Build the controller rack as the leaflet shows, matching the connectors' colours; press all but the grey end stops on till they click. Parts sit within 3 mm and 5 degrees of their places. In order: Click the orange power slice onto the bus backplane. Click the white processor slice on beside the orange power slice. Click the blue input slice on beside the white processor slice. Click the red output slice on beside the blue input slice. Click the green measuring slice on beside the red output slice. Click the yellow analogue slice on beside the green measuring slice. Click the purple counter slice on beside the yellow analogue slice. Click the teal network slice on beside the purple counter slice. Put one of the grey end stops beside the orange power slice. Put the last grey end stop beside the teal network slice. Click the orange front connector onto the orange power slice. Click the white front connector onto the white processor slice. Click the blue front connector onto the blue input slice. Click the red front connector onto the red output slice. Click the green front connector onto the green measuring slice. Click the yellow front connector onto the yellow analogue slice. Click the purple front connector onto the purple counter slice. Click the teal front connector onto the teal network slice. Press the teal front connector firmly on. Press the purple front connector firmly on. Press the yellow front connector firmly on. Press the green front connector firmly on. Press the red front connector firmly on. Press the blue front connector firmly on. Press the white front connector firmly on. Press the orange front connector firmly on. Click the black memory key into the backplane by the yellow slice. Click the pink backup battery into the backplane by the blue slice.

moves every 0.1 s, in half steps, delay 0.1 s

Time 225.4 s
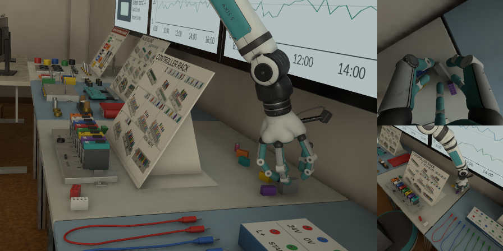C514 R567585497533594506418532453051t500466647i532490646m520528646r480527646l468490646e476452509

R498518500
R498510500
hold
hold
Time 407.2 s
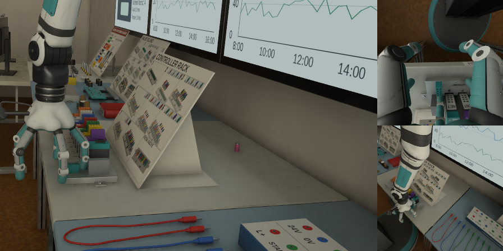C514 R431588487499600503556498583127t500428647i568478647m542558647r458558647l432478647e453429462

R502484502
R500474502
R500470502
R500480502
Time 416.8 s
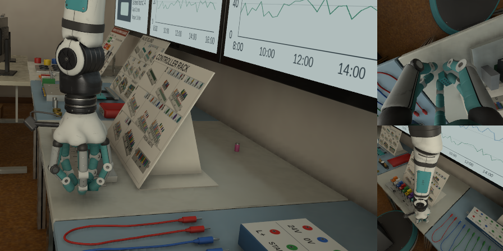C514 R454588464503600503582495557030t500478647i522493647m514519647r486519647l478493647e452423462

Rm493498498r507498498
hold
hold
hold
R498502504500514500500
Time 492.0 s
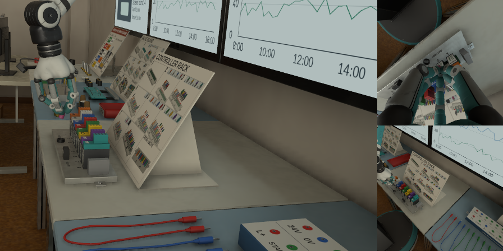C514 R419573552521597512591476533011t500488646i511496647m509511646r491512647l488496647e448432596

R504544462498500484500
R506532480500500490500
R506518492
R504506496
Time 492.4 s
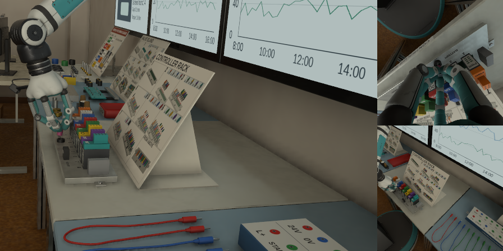C514 R421582546530595512589468532011t500488646i511496647m509511646r491512647l488496647e449450593

hold
hold
Ri485506490m492490493
hold
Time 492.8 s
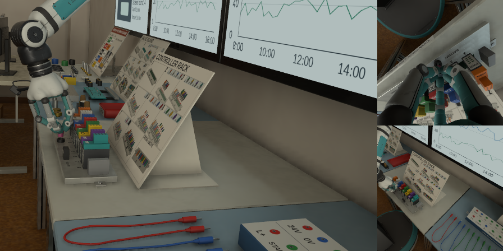C514 R421582546530595512589468532011t500488646i511496647m509511646r491512647l488496647e450451591

hold
hold
hold
R500500496
hold
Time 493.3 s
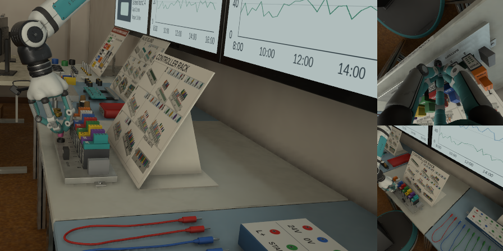C514 R421582546530595512589468532011t500488646i511496647m508511646r491512647l488496647e450451591

hold
hold
R500502498
R500506500
R500506500
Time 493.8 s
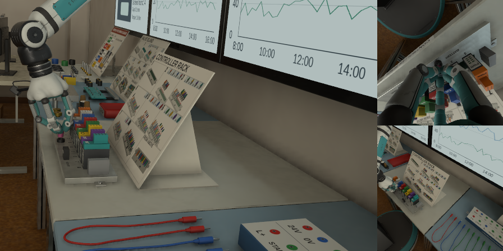C514 R421583546530595512589468532011t500488646i511496647m508511646r491512647l488496647e451451591

R498504498
R498504498
R500506498
R500506498
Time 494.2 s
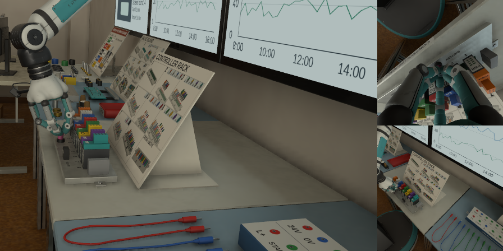C514 R421584546530595512589468532011t500488646i511496647m508511646r491512647l488496647e449452592

R500508498
R500510498
R500510496t500505497l511503494
R500510496
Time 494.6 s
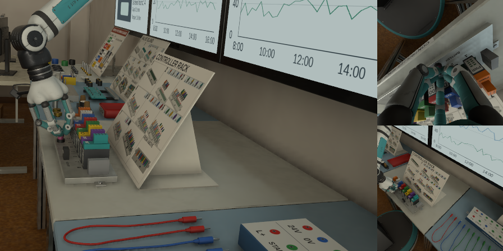C514 R421585546530595512589467532012t500490645i512498647m509513647r492513647l489498646e449453592

hold
Rt500504498i485503491m490488491r509489492
hold
hold
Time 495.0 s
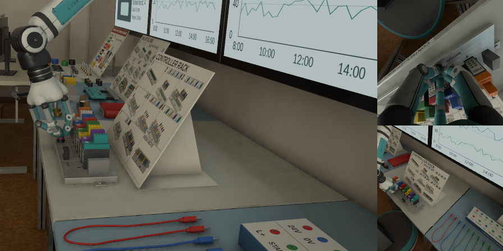C514 R421585546530595512589467532011t500490645i511498647m509513647r491512647l489498646e449453591

hold
hold
R502508498
R504512498r510489492
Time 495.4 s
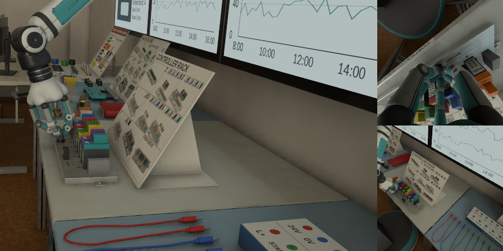C514 R421585546530595512589467532011t500489645i511498647m509512647r491512647l489497646e449453591

hold
R502508498
hold
hold
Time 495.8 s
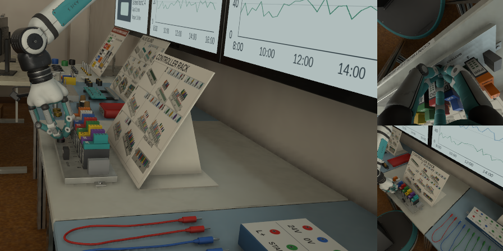C514 R421586546530595512589468532011t500489646i511497646m509512646r491512647l489497646e450454590

hold
Rt501505498r511490491l510504494
hold
hold
hold
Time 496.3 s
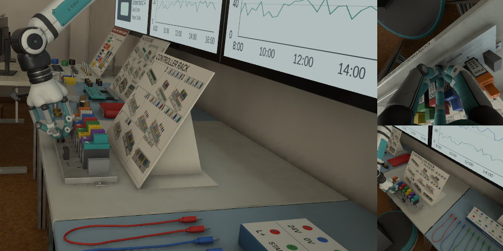C514 R421586546530595512589468532011t500489646i511497646m509512646r491512647l489497646e450454590

R504506500
R506508500
R506508498
R504508496
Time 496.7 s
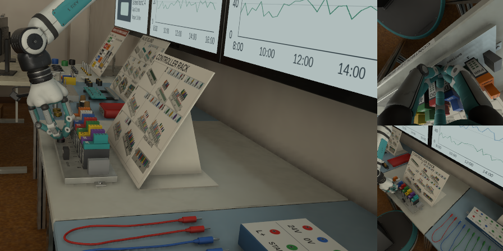C514 R421586546530595512589468532011t500489646i511497646m509512646r491512646l489497646e450454590

R502508498
hold
R502506500
R504506502
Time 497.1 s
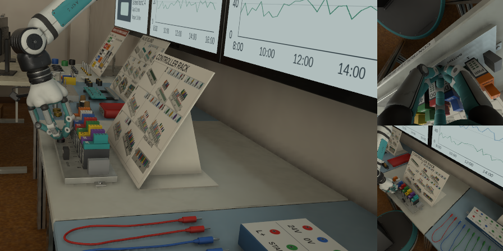C514 R421587546530595512589468532011t500489646i511497646m509512646r492512646l489497646e450454590

hold
R504506500
R504508498
hold
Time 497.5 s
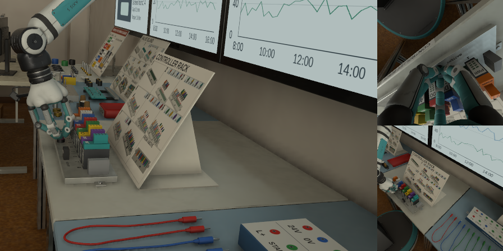C514 R421587546530595512589468532011t500489646i511497646m509512646r492512646l489497646e449454591

hold
hold
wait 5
R506510500t501505498i485503491m489489492r512490492l510503495
hold
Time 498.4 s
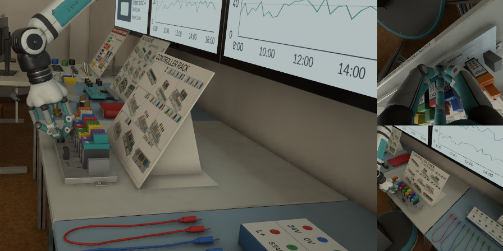C514 R421587546530595512589468532011t500489646i511497646m509512646r492512646l489497646e450454590

Rt500508496i486503493m492489493r508489493l512503493
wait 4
R504504498t500504498i493502496m495494497r505494497l506502497
R502500498t500499500i499500500m500499500r500499500l501500500
R500500498i501500500m500501500r500501500l499500500
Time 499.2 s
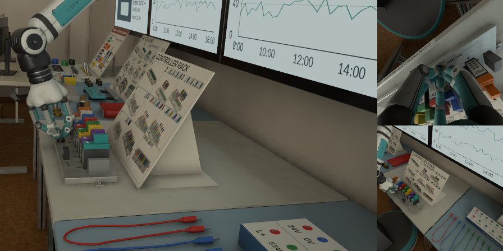C514 R421586546530595512589468533011t500489646i512497647m509512647r491512647l489497646e450454590

hold
Rt500500499i501500499m500501499r500501499l499500499
Rt500499499m501501499r499501499
Rt500497500i502499500m502502500r498502500l497499500
Rt500497500i503499500m502502500r498502500l497499500
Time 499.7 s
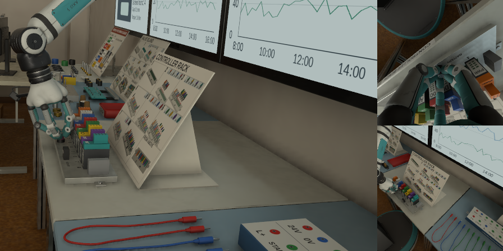C514 R421586546530595512589468532015t500488646i514497647m510514647r490514647l487497646e449454591

Rm501501500r499501500l498499500
Ri502499500m499500500r501499500
R498496498t500499501m498499500
R496492496t500498501i501499500m499499500r501499500l498499501
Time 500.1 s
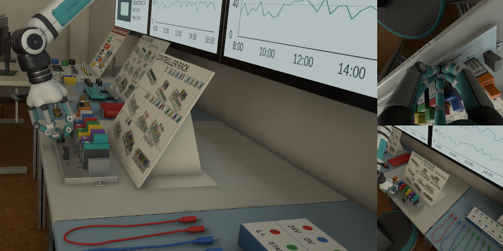C514 R421587546530595512589468532019t500485646i516496647m512515646r489515646l485496646e449454591

R494486496t500498501
R492480494t500497500i501499500m501501500r499501500l498499501
R492474496t500496500i503498500m501502500r498502500l497499500
R494472496t500497500
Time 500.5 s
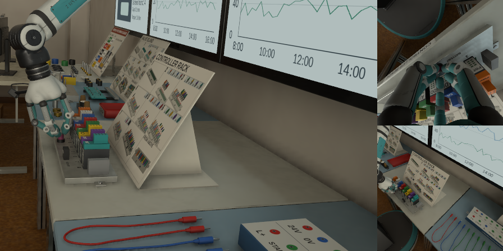C514 R420584545530595512589468532019t500482647i517495647m511515647r489514647l483495647e446453594

R496482496i502499500r499502500l498499500
R498494496
hold
hold
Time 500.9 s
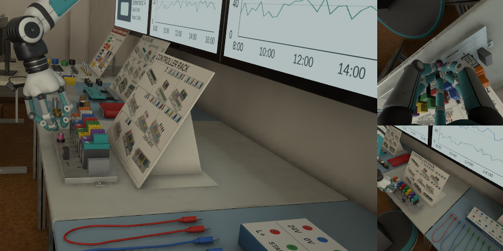C514 R419580545530595512589468532024t500480647i519494647m512516647r488516647l481494646e444451596

R494490496
R488480494
R484478494
R484476494t500498500i501500500m501501500r499501500l498499500
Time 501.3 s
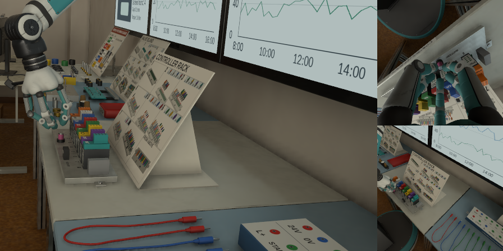C514 R418578545530595512589468532025t500480647i519494647m512516647r488517647l481494646e439450600

R490474496500502500500t500495500i505498500m503504500r497504500l495498500
R496472500500504504500t500492500i508497500m505507500r495507500l492497500
R506470512500510510500t500490500i510497500m507509500r494509500l490497500
R514468524502514516500t500489500i511496500m507510500r493510500l489496500
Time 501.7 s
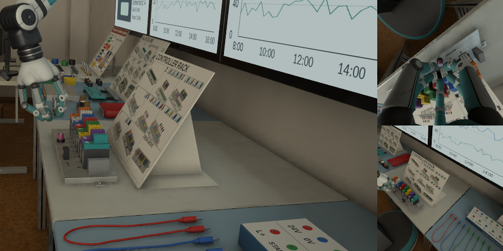C514 R415572544529595511590469531032t500475647i523492647m514519646r486519646l477492646e430446606

R520464538502520522500t500489500i512496500m507510500r493510500l488496500
R521460550500528528500t500488500i512496500m507510500r493510500l488496500
R519458552498532528500t500488500i512496500m507510500r493510500l488496500
R517458550496532524500t500488500i512496500m508510500r493510500l488496500
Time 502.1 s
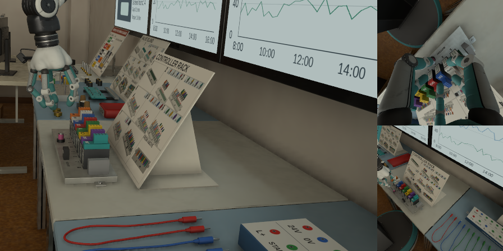C514 R419565553515599508597484516060t500462647i536488647m522530646r478531646l464488646e448423596

R511462542494528518500t500489500i512497500m508510500r493510500l488496500
R508466532494524514500t500489500i512497500m507510500r493510500l488497500
R504480522496520510500t500489500i511496500m507510500r493510500l488497500
R502496512496512504500t500489500i511496500m507510500r492510500l489496500
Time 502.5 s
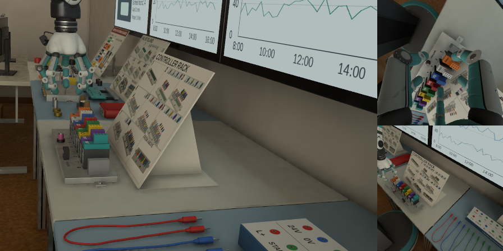C514 R421556562502600502600498495088t500447647i549484647m531542647r470542647l451484646e446401593

R500504506498506502500t500488500i511496500m507510500r492510500l489496500
Rt500488500i512496500m507510500r493510500l489496500
Rt500490500i510497500m506509500r494508500l490497500
hold
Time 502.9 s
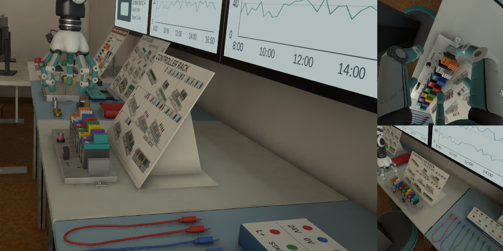C514 R421556564500600500599500488117t500433647i563480647m539553647r461554647l437480647e444399593

hold
Rm501501500
hold
Ri501500500
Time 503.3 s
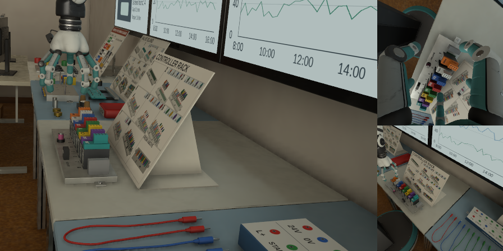C514 R421556564500600500599500488129t500427647i569478647m542559647r458558647l431478647e444399593

hold
hold
hold
hold
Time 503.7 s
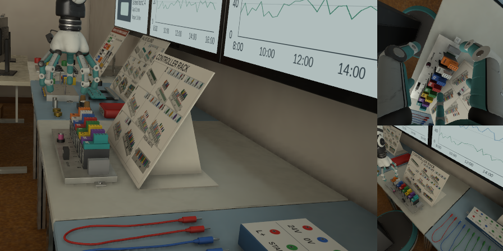C514 R421556564500600500599500488129t500427647i569478647m543559647r458558647l431478647e444399593

hold
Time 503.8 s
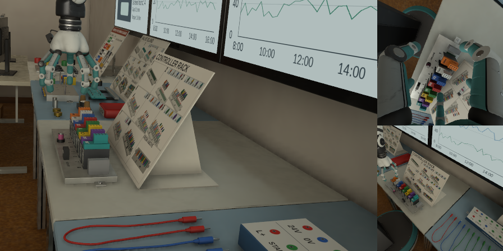C514 R421556564500600500599500488129t500427647i569478647m543559647r458558647l431478647e444399593

hold
hold
hold
hold
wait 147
done
